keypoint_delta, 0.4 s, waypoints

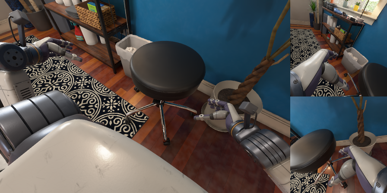R 235 447 256, -60 62 50, 70 12 70, 96, tips 15 -12 123, 21 106 124, 4 106 125, -13 107 122, -28 104 102. L -283 316 444, 65 62 44, 58 -3 -81, 96, tips 15 12 123, 21 -106 124, 4 -106 125, -13 -107 122, -28 -104 102. Camera 988, 0 81 58, 100 0 0

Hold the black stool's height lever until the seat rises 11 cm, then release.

R423651507472443486443447510 L500500500
